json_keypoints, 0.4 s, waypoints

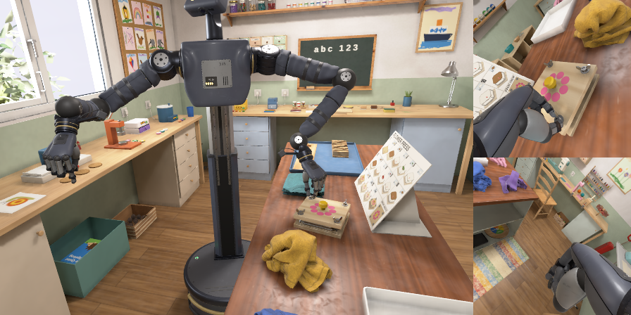R 578 -444 294, 0 -1 -100, 100 0 0, 0, tips 21 44 80, 17 48 125, 6 43 74, -10 40 66, -22 39 60. L 356 350 72, -1 1 -100, -91 -42 0, 1, tips 21 -36 124, 16 -60 126, 7 -44 66, -10 -41 59, -21 -40 53. Base. Camera 1413 5 629, -94 4 -34, 6 100 -5
{"right": {"points": [577.5, -443.7, 414.3, 567.5, -444.4, 294.3, 587.5, -444.4, 294.3], "thumb": [20.8, 44.2, 80.5], "index": [17.2, 48.0, 124.6], "middle": [6.2, 43.4, 74.4], "ring": [-10.2, 40.2, 66.3], "little": [-21.9, 39.0, 59.8]}, "left": {"points": [357.1, 349.6, 192.0, 346.8, 345.8, 72.0, 365.9, 354.7, 72.0], "thumb": [20.8, -35.7, 123.6], "index": [15.5, -59.8, 125.5], "middle": [6.8, -43.8, 66.4], "ring": [-10.1, -40.6, 59.1], "little": [-21.4, -40.1, 53.4]}, "base": [0.0, 0.0, 0.000]}

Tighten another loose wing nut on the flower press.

{"right": {"points": [577.9, -444.7, 414.1, 567.8, -445.4, 294.1, 587.8, -445.4, 294.1], "thumb": [20.7, 44.1, 80.4], "index": [16.9, 47.8, 124.7], "middle": [6.1, 43.8, 74.0], "ring": [-10.4, 39.6, 67.0], "little": [-21.8, 39.0, 59.7]}, "left": {"points": [357.7, 348.9, 191.7, 347.7, 345.2, 71.7, 366.4, 352.2, 71.6], "thumb": [15.6, -40.9, 121.9], "index": [16.6, -52.1, 123.3], "middle": [6.8, -43.8, 67.4], "ring": [-10.0, -42.2, 58.8], "little": [-21.6, -40.5, 54.2]}, "base": [0.0, 0.3, 0.000]}
